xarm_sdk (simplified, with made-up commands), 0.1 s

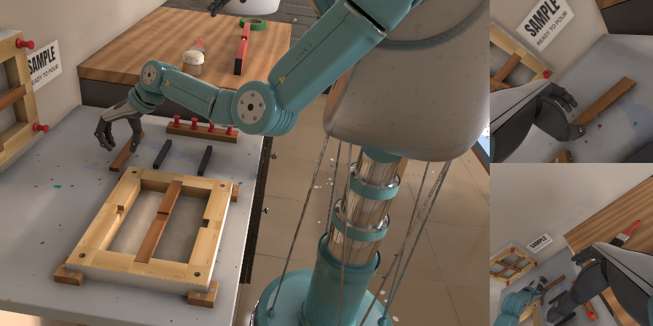R 460 -44 348, 7 87 -49, 86 -30 -41, 96, tips 15 -12 123, 21 106 124, 4 106 125. L 572 244 39, 0 1 -100, -95 -32 0, 38, tips 15 -20 124, 24 -73 126, 6 -74 125. Base. Camera -25 917 579, 31 -78 -54, -90 -43 10
right.set_servo_cartesian([459.8, -43.8, 347.6, -139.9, -50.2, 37.9])
right.set_gripper_position(850)
right.move_thumb(15.0, -12.0, 123.1)
right.move_index(21.2, 105.6, 124.3)
right.move_middle(4.0, 106.3, 125.3)
left.set_servo_cartesian([571.7, 244.0, 39.3, -179.9, 0.3, -71.2])
left.set_gripper_position(340)
left.move_thumb(15.0, -20.1, 124.4)
left.move_index(24.3, -73.3, 125.7)
left.move_middle(6.2, -73.6, 125.0)
base.move(0.0, 0.0, 0.0)

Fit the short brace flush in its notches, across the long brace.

right.set_servo_cartesian([459.8, -43.8, 347.9, -139.9, -50.2, 37.9])
left.set_servo_cartesian([571.8, 243.8, 21.3, -179.9, -0.2, -71.2])
left.set_gripper_position(341)
left.move_thumb(15.0, -20.2, 124.3)
left.move_index(24.6, -73.3, 125.0)
left.move_middle(6.2, -73.7, 125.0)
base.move(0.0, -0.1, 0.0)
